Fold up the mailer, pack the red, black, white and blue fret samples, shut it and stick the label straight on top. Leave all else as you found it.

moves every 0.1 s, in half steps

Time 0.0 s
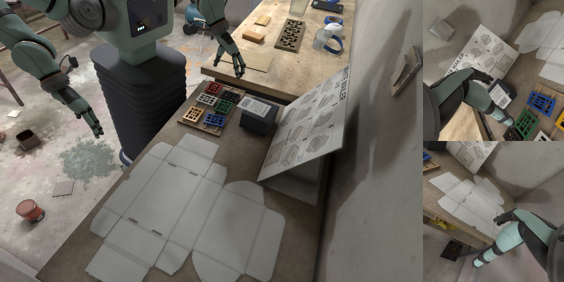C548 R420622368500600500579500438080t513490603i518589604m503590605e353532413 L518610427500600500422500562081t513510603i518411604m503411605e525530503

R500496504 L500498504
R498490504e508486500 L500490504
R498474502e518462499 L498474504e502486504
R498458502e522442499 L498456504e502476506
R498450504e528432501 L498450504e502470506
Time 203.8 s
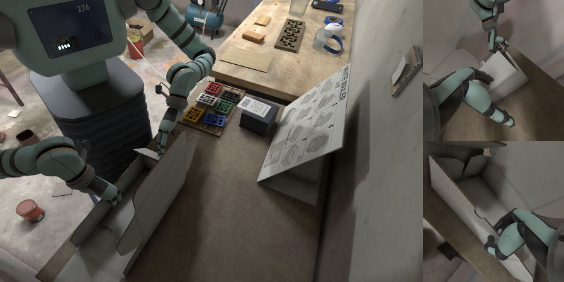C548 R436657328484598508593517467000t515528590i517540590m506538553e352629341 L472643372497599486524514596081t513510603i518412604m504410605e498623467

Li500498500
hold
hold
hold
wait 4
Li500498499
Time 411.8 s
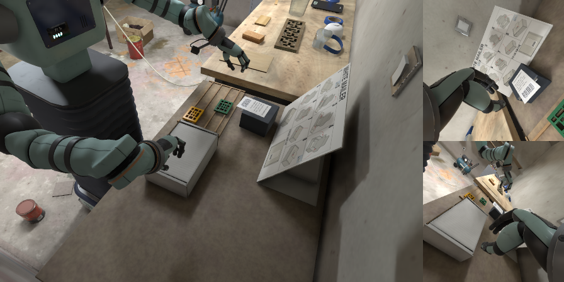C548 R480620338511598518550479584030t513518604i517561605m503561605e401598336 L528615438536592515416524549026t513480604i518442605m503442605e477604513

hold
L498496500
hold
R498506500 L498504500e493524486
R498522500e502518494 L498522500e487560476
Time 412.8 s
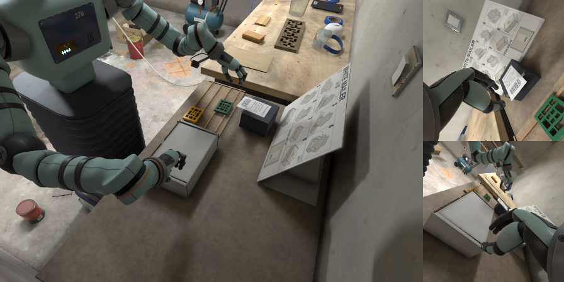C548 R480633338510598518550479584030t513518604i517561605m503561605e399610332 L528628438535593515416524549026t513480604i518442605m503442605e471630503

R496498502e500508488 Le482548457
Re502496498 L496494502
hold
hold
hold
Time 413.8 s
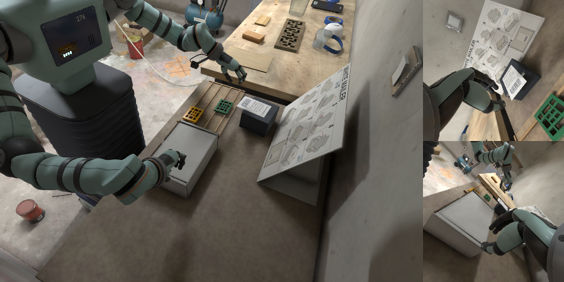C548 R480633338510598518550479584030t513518604i517561605m503561605e399610330 L528628438536592516416524549026t513480604i518442605m503442605e476626508

Le540418545
Le533424533
Le519454517
hold
hold
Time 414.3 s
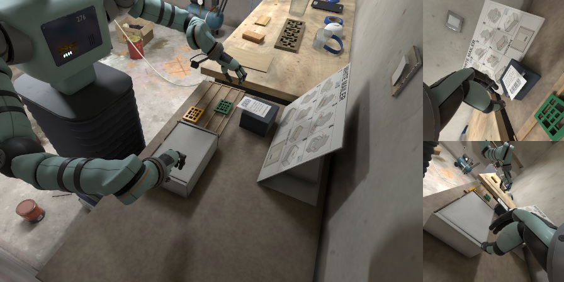C548 R480633338510598518550479584030t513518604i517561605m503561605e399611330 L528628438535592515416524549026t513480604i518442605m503442605e482611515

hold
L496512504494498488500
L494526504485498477500
L490530504483500471500
L490534506481500467500
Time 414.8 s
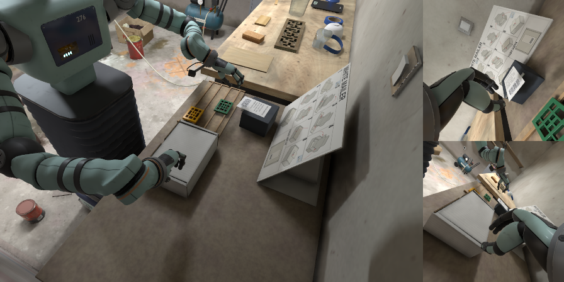C548 R480633338510598519550479584030t513518604i517561605m503561605e399611330 L527634439551586506422543545026t513480604i518442605m503442605e478616520

L490536504481500467500
L490536504481500467500e469530521
L494536502481500465500
L500536500481502467500
L512532492485502473500
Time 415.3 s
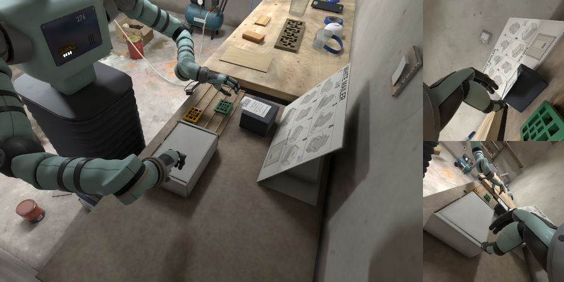C548 R480633338510598518550479584030t513518604i517561605m503561605e399611330 L527643439574567492439572535026t513480604i518442605m503442605e469625525

L525528485487500478500
L527518483491500484500
L525508483
L523502485
L520498489e515492481
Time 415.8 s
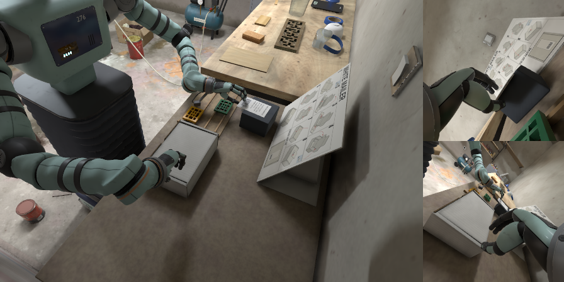C548 R480633338510598518550479584030t513518604i517561605m503561605e399611330 L535647434580559489446578531026t513480604i518442605m503442605e469629519

L518498489e515492483
L518498491e511496484
L510496494e506498490
Le502498494
L498498500498500498500
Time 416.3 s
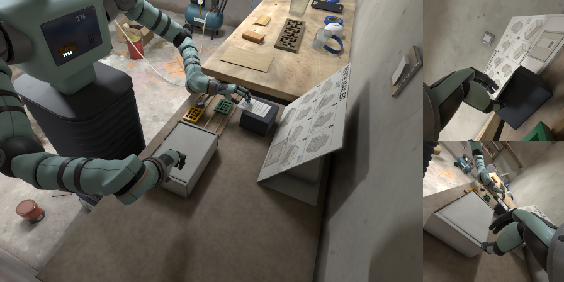C548 R480633338510598518550479584030t513518604i517561605m503561605e399610330 L539647432580559489446579531026t513480604i518442605m503442605e471628516

L498498502
L498498502500500500500
Lt500497500i500503500m500503500
L498496500t500495500i500505500m500505500
Lt500495500i500505500m500505500
Lt500496500i500505500m500506500
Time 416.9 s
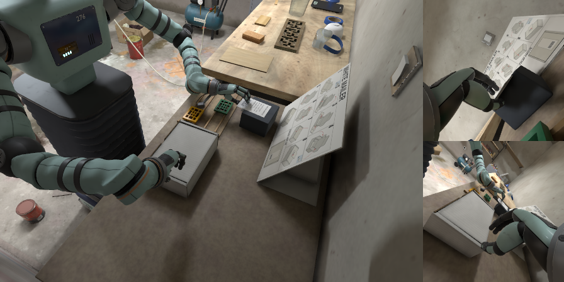C548 R480633338510598518550479584030t513518604i517561605m503561605e399610330 L539647432580559489447579531018t513476604i518446605m503446605e471628516

Lt500496500i500505500m500506500
Lt500496500i500505500m500506500
Lt500496500i500506500m500506500
Lt500496500i500506500m500506500
Lt500496500i500502500m500506500
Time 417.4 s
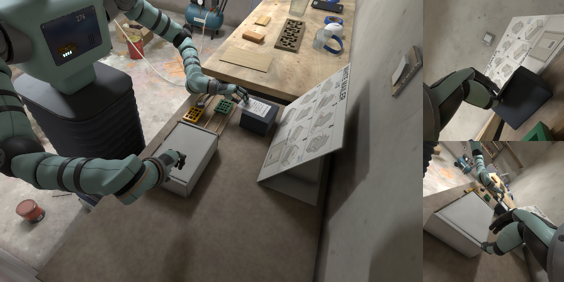C548 R480633338510598518550479584030t513518604i517561605m503561605e399610330 L538647432580559489447579531006t513471605i518452606m503454606e471628516

Lt500495500i500500499m500501499
Lt501494498i500506498m500504498
Lt501493497i499508497m500504497
L500498500t501493497i499509497m500506497
L498492502498500498500i499508498
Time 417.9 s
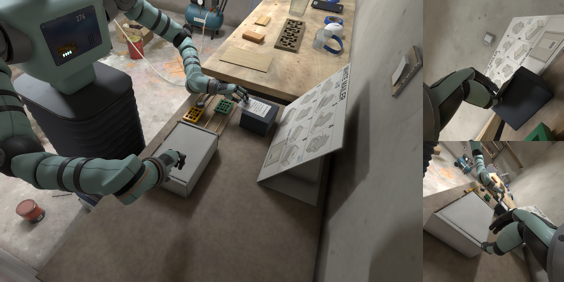C548 R480633338510598518550479584030t513518604i517561605m503561605e399610330 L538647432581558489447579531001t513468604i518454605m503455606e471628516

L498482502496500494500i500508498m501506498
L498470500494500488500t501493498i500508497
L500460500491500484500t501492498
L500452500489500482500t501490497
L498446500489500482500t500490496i499506498m500503498e508494498
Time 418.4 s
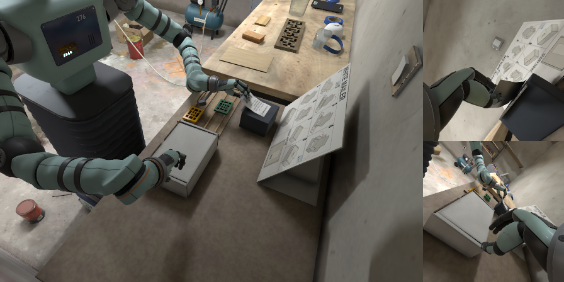C548 R480633338510598518550479584030t513518604i517561605m503561605e399610330 L539639432586548485456586525000t513467604i518458605m504458605e471628516

L490440502491500482500t500489496i499507497m500504498e508490504
L482440503491500484500t501488496i499508497m500505498e502494504
L467450487494498488500t501487495i499509496e498506490
L453466466496498492500t501486494i499510496m500506497e497522468
L440482442498498496500t501485494i498511496e494534446
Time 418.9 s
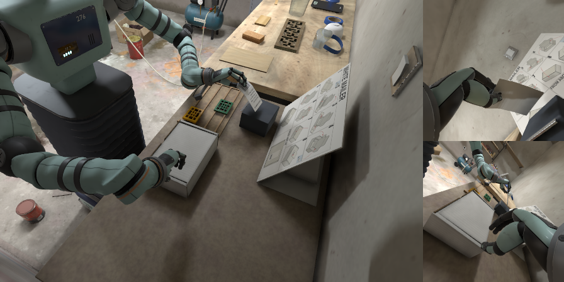C548 R480633339510598518550479584030t513518604i517561605m503561605e399611330 L532625428591537483467592519000t513466604i518458605m503458605e471629514

L433492426500496498500t501484493i498511495m501507496e489540426
L429496421500496498500m501506497e483538417
L429498423i501512494e479534417
L429498423500498500500t502482492i501513494m501506497e475530413
L429498423500496500500t503480491i501515493m501507496e473524411
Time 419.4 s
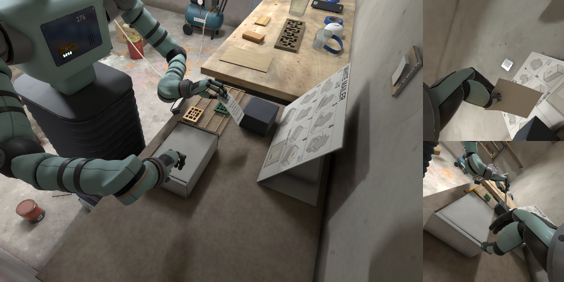C548 R480633338510598518550479584030t513518604i517561605m503561605e399611330 L514625407592536486467593517000t512466603i515458605m503459605e466639492

L427498423t503479490i501516493e467518411
L429496425500498500500t502478489e463512413
L429498425500496500500t502477489i498516492m502508496e461506411
L429498423
L429498423500498500500
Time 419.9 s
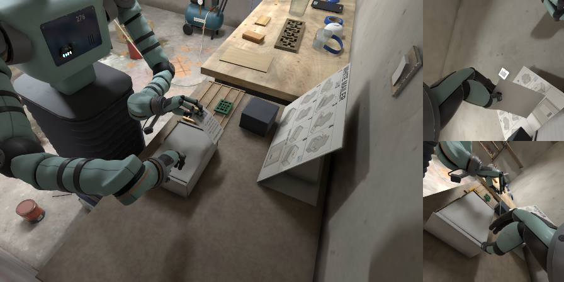C548 R480633338510598519550479584030t513518604i517561605m503561605e399611330 L496625388593535489466593516000t513466604i518459605m503459605e454642468

L431498427e457486416
L437498432500498502500e473474423
L446502444e480470435
L467512467500500504500e488478458
L486520489502500506500e497486482
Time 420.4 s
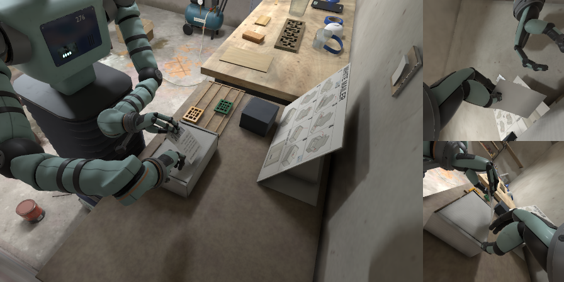C548 R480633338511598519550479584030t513518604i517561605m503561605e399611330 L479627368593536492465592516000t513466604i518459605m504458606e446637450

L496514498e500494494
L500502502t501483493i498511495m500507496e502498498
Lt501484493m500506496e502498498
L498496502500500502500
Lm501506497
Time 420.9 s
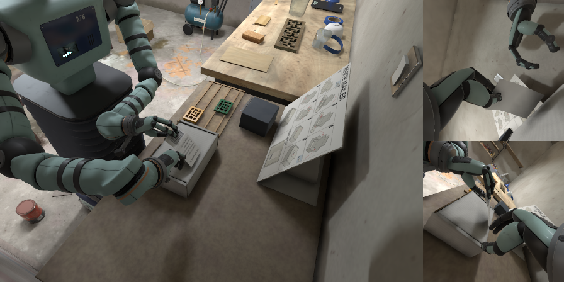C548 R480633338510598519550479584030t513518604i517561605m503561605e399610330 L478629368592538492463591517000t512466604i517458605m503459605e446636449

L500498504500500498500
L502504504500502488500e512494500
L502512504497502480500e518490497
L496520506497500484500e510492498
L490524506e502498498
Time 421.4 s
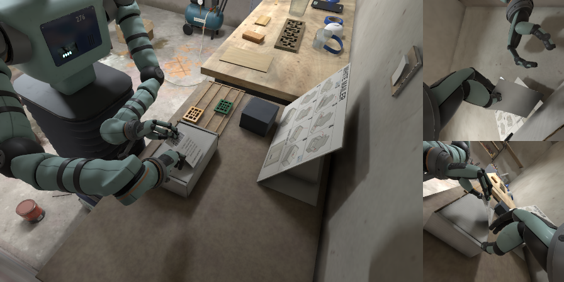C548 R480634338510598519550479584030t513518604i517561605m503561605e399611330 L478632368595529491473595516000t512466604i516458605m502458605e448635449

L486526509e498500498
R498498506 L482526511e496500500
R507502526494500502500 L482524511502500502500e496500500
R518508547490500504500 L482524511502500504500e496502500
R524510561488500506500 L486522511502500508500e496502500
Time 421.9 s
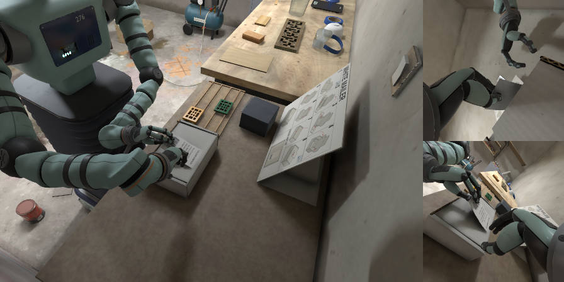C548 R481634341509598516550482585030t513518604i517561605m503561605e400611332 L474639370595529491473595517000t512466604i516458605m502458605e447636449

R527510567486500509500 L490516508504500510500e496502500
R527512569484500509500 L494508504e498500498
R527514567484500507500
R522518555488500504500 L498496502500500502500
R516524541492500504500 Lt500484493i500512494
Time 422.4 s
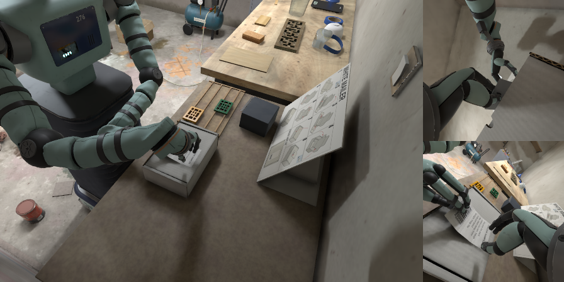C548 R489640359501600502551498586030t513518604i517561605m503561605e409612338 L473642371594534492468593519000t512466604i516458605m502458605e447636449

R509526526
R502524510498500500500
R498520502
R496516502
hold
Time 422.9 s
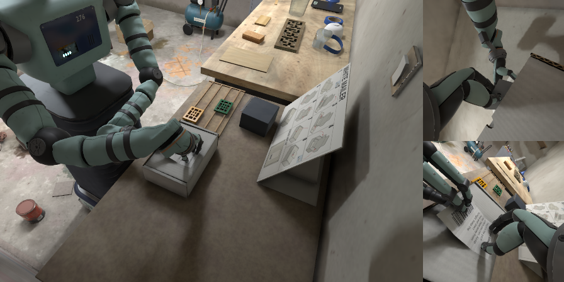C548 R491646362501600500551500586030t513518604i517561605m503560605e410614341 L473642371594534492468593519000t512466604i516458605m502458606e447636449

Rt500500501
R500510500t500503500i500498500
Rt500509499i500495499m500498500 L500498502
R498510500t500514497i500492498m500496499
Rt500513498i500493499 Lt500488495i500509496m501505497
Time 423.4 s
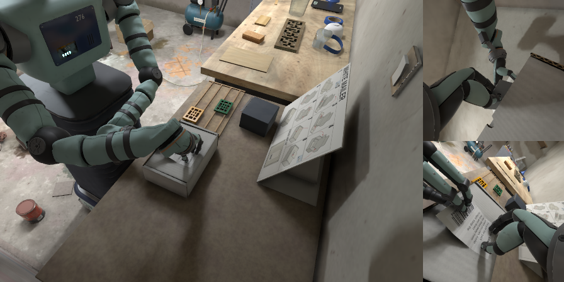C548 R490646362500600500551500586025t513520604i517556604m503559604e410614341 L472642371594534492468593519000t512466604i516458605m502458606e447636449

R500514502t500510498i500497500m500498500 L500496502t500496499i500503499m501502499
R500518504t500503500i500502501m500501501 L500494502t500501500i500499500m500499500
R500520504t499500500i500503501m500502501 L500494502t500501500i500499500
R500524504t499499501i500505501m500503501 L502494502t500501500i500498500m499498500e506494496
Rt499498501 L500494502t500502500i500497500m500497500
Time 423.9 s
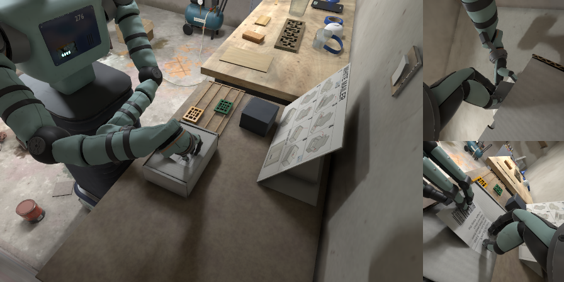C548 R491646362501600499551500586018t513524603i517553604m504556603e410613342 L472642371594534492468593519000t512469604i516457605m502457606e448635449

Rt499497501i500506501 Lt500505500i500493500m500492500
L498496504t500508499i501492500m501491499
R498524502t499496502i500506502m500504502 L496496504t501508500m501493500
L492498504t500506499i502496500
L490498506
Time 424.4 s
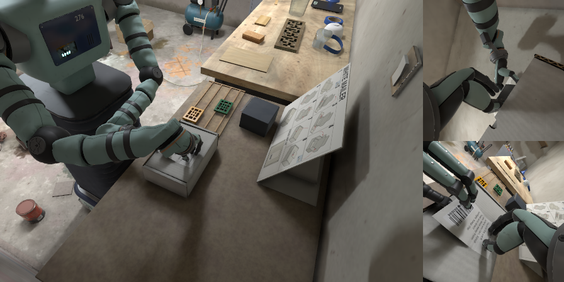C548 R491646362500600499551500586019t513524603i517554604m504556604e410613342 L472642371594534492468593519017t514478604i517449605m503448605e447636449

Rt499496501 L488496506
L486494505t497499500
Ri500506501 L484494505t497499500
Rt499496501 L484496507t496498500
L482496507t496497499
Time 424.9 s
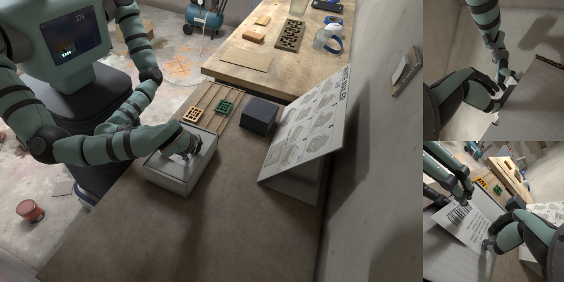C548 R491646362500600500551500586019t514523603i517554604m504556604e410614341 L470642372594534492468593519020t515480605i518448605m503447605e447637450

L480494509t495497499
L471490517t495497499
L463484527t494497499
L474470543t493497499
L488458558e528512541
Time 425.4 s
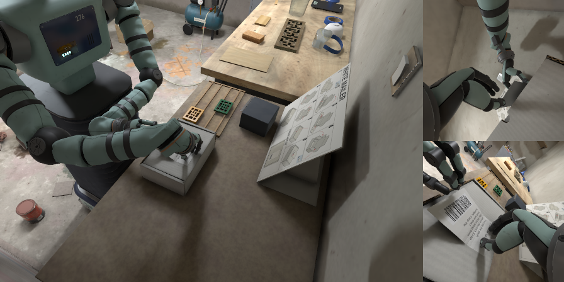C548 R490646363501600500551500586021t519523603i517557604m504558604e410614341 L465638378594534491468593519016t512476605i518448605m503447605e447640455

L506462556t500498500e536506541
L512470544t503498500e527502531
L509484526
hold
L504498500
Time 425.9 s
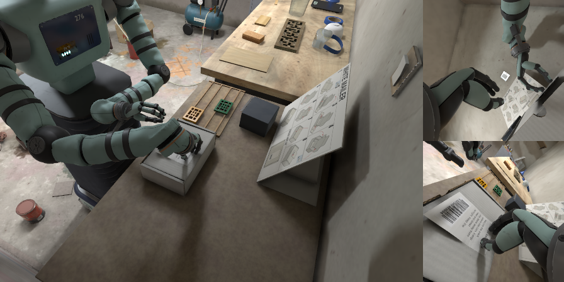C548 R490646363501600500551499586021t518523603i517557604m503558604e410614342 L465632388593535491467593519014t512474604i518448605m503447605e453641462

hold
hold
hold
L504500498
L506500498
L506500498
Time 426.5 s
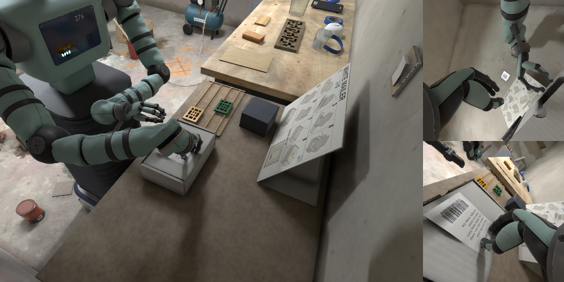C548 R490646363501600500551499586021t518523603i517557604m503558604e410614342 L466632388594534492468593519014t513474604i518448605m503447605e453640462

hold
hold
R502508500 L509486522t500502500i500497501m500498500
R500492502 L514474544t500508500i500492501m500492500
R490486508 L514468556t500513500i500487500m500487500
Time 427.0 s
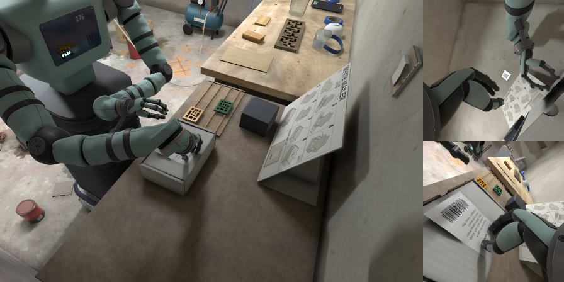C548 R491645363500600500551500586025t514521604i517559605m504559605e410614341 L468630392593535492467592519019t512476604i518445606m503445605e456641465

R477482517 L510462564t500517500i500484500m500483500
R457484522t500498500i500501500m500501500 L506464560t500518500i500482500m500482500
R449492524 L504472548t500515500i500486500m500486500
R467498515t500499500 L503484526
hold
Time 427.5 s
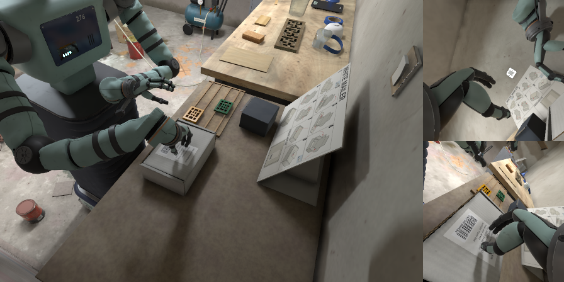C548 R482643367501600499551500586029t513518604i517560605m504561605e403617337 L470622405593535491467593519064t512499605i518422606m503422606e461641475

hold
hold
R498498502
hold
R492502504 L496496504
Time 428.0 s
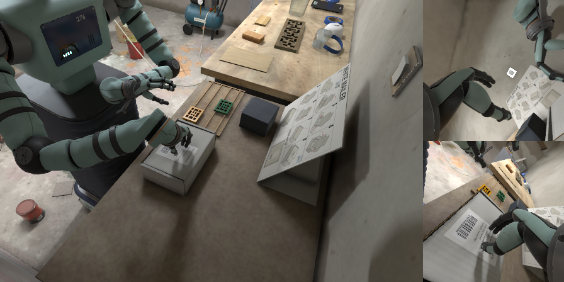C548 R482643367500600500551500586030t513518604i517560605m504561605e403617337 L470623405594534492468593519067t512501604i518422605m503421606e461641475

R486510509 L494496506
R486514507
R492516502
R498512502
hold
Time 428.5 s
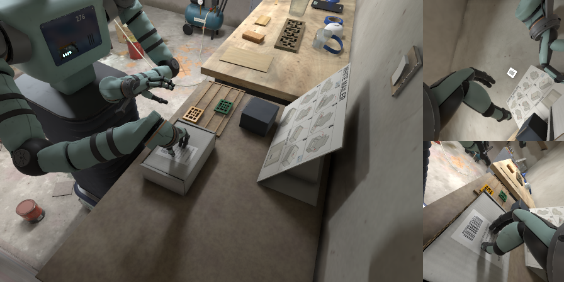C548 R480646368501600500551500586030t513518604i517560605m503560605e401619337 L470622405594534492468593519067t512501604i518422605m503421606e460641476

R496498502
R494484504i501501501 L500498500
R480478511
R459484520
R457498520
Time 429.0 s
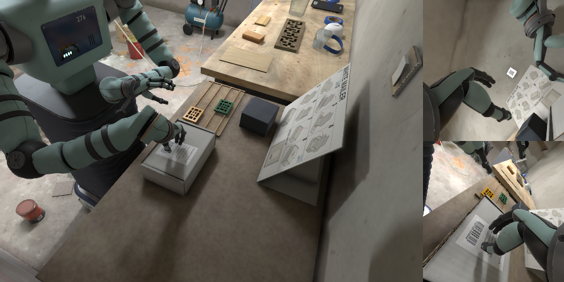C548 R476643370500600500551500586030t513518604i518561606m504561605e398619334 L470622405593535492467593519067t512501604i518422605m503421606e460641475

R469510515
R484518509
R494520504
R498514502
hold
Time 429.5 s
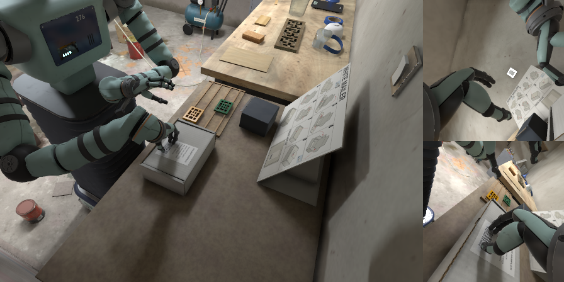C548 R471646372501600500551499586029t513518604i518560606m503560605e394622334 L469622405594534492468593519067t512501604i518422605m503421606e460641475

R498502500 L500498502
R500492500i499500500
R500488500
R498490502
hold
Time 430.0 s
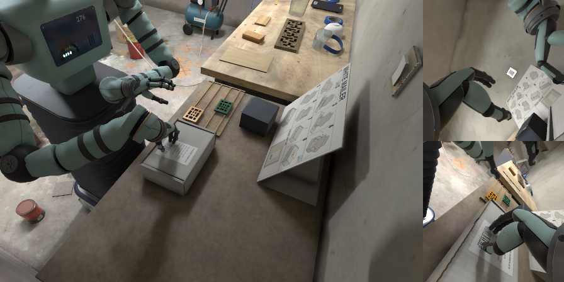C548 R471645372500600500551500586030t513518604i517561606m504561605e394621333 L470622405593535492467593519067t512501604i518422605m503421606e460641475

Ri501500500
hold
hold
hold
R500496502 L496496504
hold
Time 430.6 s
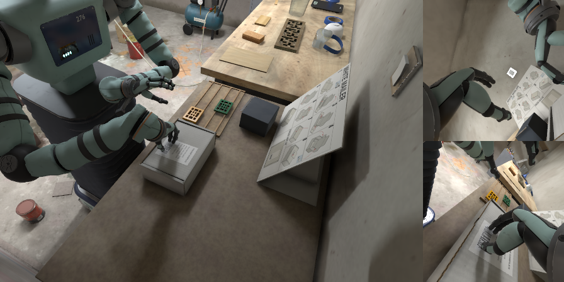C548 R471645372500600500551500586030t513518604i518560606m504561605e394620333 L469622405594534492467593519067t512501604i518422605m503421606e460641476

hold
L498498502
R500498502
R500496502t500497500i500502500m500502500
R498476502t500492500i500508500m500508500
R496452500500502500500t500487500i500513500m500513500
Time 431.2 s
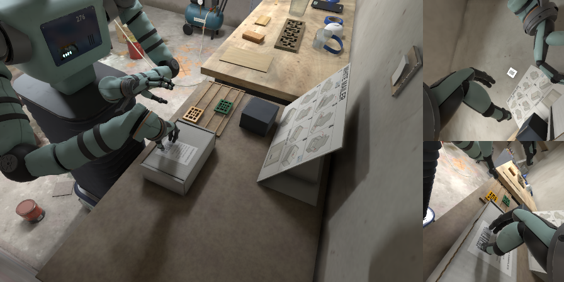C548 R472643372500600500551500586035t513516604i518563606m504563605e395619333 L469622405594535492467593519067t512501604i518422605m503421606e460641476

R485444485502510498500t500484500i500516500m500515500e491478480
R473444467504518496500m500511500e469484471
R462448449506526496500e449486464
R454452438506532496500e432486461
R450456436506534496500e427486465
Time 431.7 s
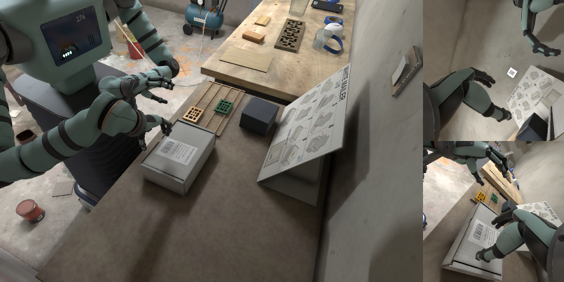C548 R465630363504600503564496577065t513500604i518579606m503578605e384614324 L469622406594534492468593519067t512501604i518422605m503421606e460641476

R452460440506532496500
R462466451506526496500
R473474465504520498500
R485486483
R496494496500502500500
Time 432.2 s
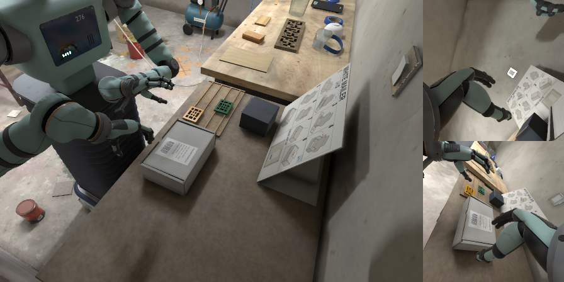C548 R455621349509599506581490558066t513500604i518579606m503579605e369611319 L469622405594534492468593519067t512501604i518422605m503421606e460641476

hold
hold
hold
hold
hold
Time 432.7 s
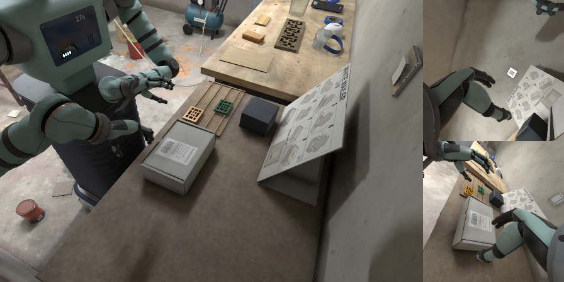C548 R455621349509599506581489558066t513500604i518579606m503579605e369611319 L469622405594534492468593519067t512501604i518422605m503421606e460641476

R498496504
hold
hold
hold
hold
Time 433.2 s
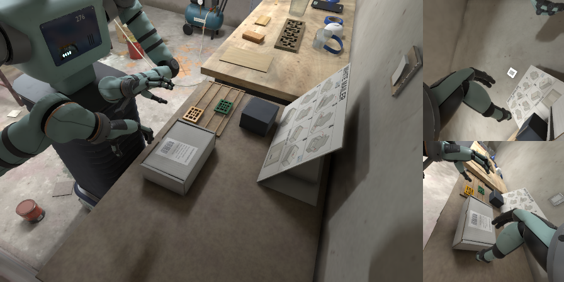C548 R455621349509599506581489558066t513500604i518579606m503579605e369611318 L469622405594534492468593519067t512501604i518422605m503421606e460641476

done
